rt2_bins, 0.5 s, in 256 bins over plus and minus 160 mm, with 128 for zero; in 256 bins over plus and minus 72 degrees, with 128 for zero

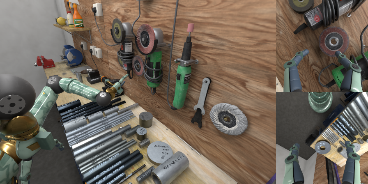R 359 8 307, 0 0 -100, 0 100 0, 83, tips 0 -50 96, 0 49 97. L 403 525 276, 38 90 19, 41 -35 84, 51, tips 0 31 96, 0 -31 97. Camera 578 -135 586, -14 86 -50, 99 15 -1

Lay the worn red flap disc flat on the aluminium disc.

0 128 128 128 128 128 128 0 128 128 128 128 128 128 143 142 128 130 117 126 100 128 128 128 128 128 128
